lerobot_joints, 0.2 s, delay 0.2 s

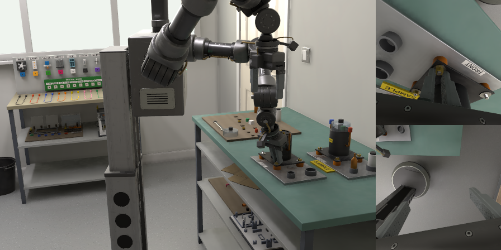R joints -28 139 49 131 -65 35 142, 389 -302 392, 0 0 -100, 50 -87 0, 110. L joints 90 -14 -125 88 -71 -11 54, 486 18 49, 26 22 -94, -65 76 0, 12. Torso joints 835. Base. Camera 199 -1598 666, -4 96 -28, 100 3 -3
{"right_j1.pos": -28.3, "right_j2.pos": 139.2, "right_j3.pos": 48.8, "right_j4.pos": 131.0, "right_j5.pos": -64.9, "right_j6.pos": 35.5, "right_j7.pos": 141.6, "right_grip.pos": 100, "left_j1.pos": 90.2, "left_j2.pos": -14.1, "left_j3.pos": -125.5, "left_j4.pos": 87.7, "left_j5.pos": -70.7, "left_j6.pos": -10.6, "left_j7.pos": 53.7, "left_grip.pos": 11, "t1.pos": 835.0, "forward.pos": 0.0, "left.pos": 0.0, "turn_left.pos": 0.0}

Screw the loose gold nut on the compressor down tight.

{"right_j1.pos": -28.5, "right_j2.pos": 139.1, "right_j3.pos": 48.8, "right_j4.pos": 131.1, "right_j5.pos": -64.8, "right_j6.pos": 35.2, "right_j7.pos": 141.7, "right_grip.pos": 100, "left_j1.pos": 90.2, "left_j2.pos": -13.5, "left_j3.pos": -125.6, "left_j4.pos": 88.7, "left_j5.pos": -70.0, "left_j6.pos": -12.1, "left_j7.pos": 49.6, "left_grip.pos": 22, "t1.pos": 835.9, "forward.pos": 0.0, "left.pos": 0.0, "turn_left.pos": 0.0}
